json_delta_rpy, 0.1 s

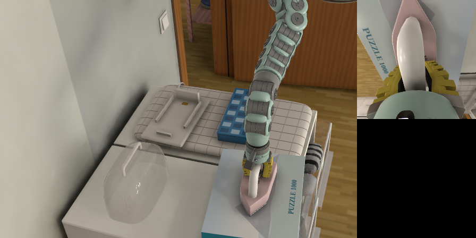R 527 311 172, 0 1 -100, 76 -65 0, 25. Camera 1145 1253 1329, -29 -71 -64, -89 44 -10

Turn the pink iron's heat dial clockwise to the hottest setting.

{"arm": {"position": {"x": -0.1, "y": -0.2, "z": -0.2}, "rotation": {"roll": 0.1, "pitch": 0.1, "yaw": -5.7}, "grip": 0.23}}
